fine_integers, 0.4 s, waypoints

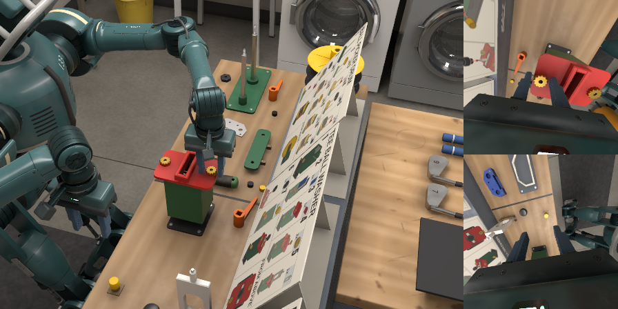R 379 -308 300, 1 0 -100, -100 1 -1, 50. L 517 3 199, 0 1 -100, -100 -5 0, 37. Base. Camera 823 -865 1137, -20 69 -69, 96 29 1
37916,-30835,30026,-22118,22231,-49,5037,51733,252,19909,-22731,21550,76,3663,0,0,0

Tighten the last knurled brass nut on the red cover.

37906,-30748,30053,-22103,22130,17,5037,51710,284,19902,-22677,21607,88,0,1,0,0
